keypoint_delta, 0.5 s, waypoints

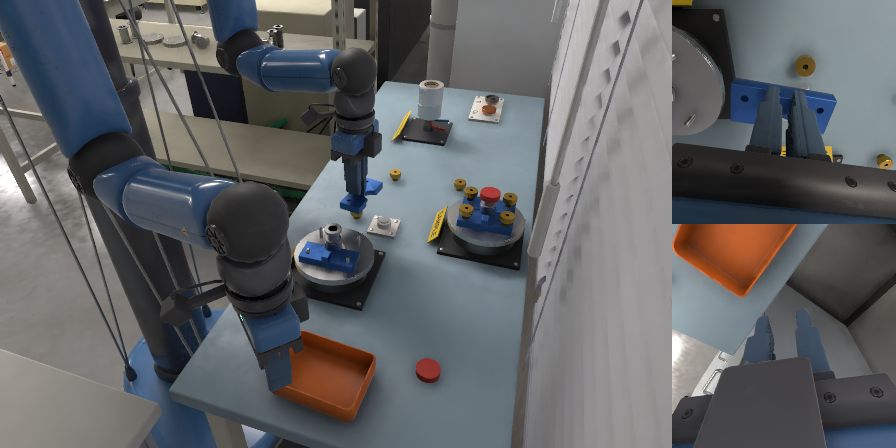R -93 511 368, 0 100 -1, 44 0 -90, 24. L 19 543 804, 0 100 0, 51 0 86, 11. Base. Camera 643, -2 62 78, 100 4 0

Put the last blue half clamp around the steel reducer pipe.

R500500500 L483481439503500471495500529 B500500500
